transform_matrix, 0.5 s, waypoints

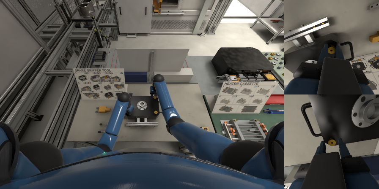R 567 -111 121, 0 0 -100, 2 100 0, 44. L 432 110 109, 0 0 -100, 50 87 0, 25. Base. Head 0 58. Camera 98 -1 907, 53 0 -85, 0 -100 0
right matrix: -1.000 0.018 0.002 0.567 0.018 1.000 -0.003 -0.111 -0.002 -0.003 -1.000 0.121; gripper: 0.044
left matrix: -0.867 0.498 -0.001 0.432 0.498 0.867 -0.001 0.110 0.001 -0.001 -1.000 0.109; gripper: 0.025
base: 0.000 0.000 0.000
head: -0.002 1.012

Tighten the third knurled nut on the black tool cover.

right matrix: -1.000 0.018 0.003 0.568 0.018 1.000 -0.003 -0.110 -0.003 -0.003 -1.000 0.109; gripper: 0.012
left matrix: -0.867 0.498 -0.001 0.432 0.498 0.867 0.000 0.111 0.001 0.000 -1.000 0.106; gripper: 0.012
head: 0.000 1.013
